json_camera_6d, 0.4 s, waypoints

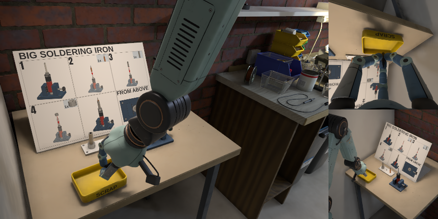R -138 137 571, -55 56 62, -81 -16 -57, 5, tips 0 -10 146, 9 5 146, -9 5 147. Base. Camera 491, 9 -87 -49
{"arm": {"position": [-0.138, 0.137, 0.571], "rotation": [0.218, 0.815, -0.536, -0.808, -0.157, -0.567], "gripper": 0.005, "thumb": [0.000, -0.010, 0.146], "index": [0.009, 0.005, 0.146], "middle": [-0.009, 0.005, 0.147]}, "base": [0.000, 0.000, 0.000]}

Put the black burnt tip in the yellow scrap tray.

{"arm": {"position": [-0.174, 0.160, 0.607], "rotation": [0.218, 0.816, -0.536, -0.808, -0.157, -0.568], "gripper": 0.000, "thumb": [0.000, -0.005, 0.143], "index": [0.002, 0.001, 0.142], "middle": [-0.001, 0.001, 0.142]}, "base": [0.000, 0.000, 0.000]}
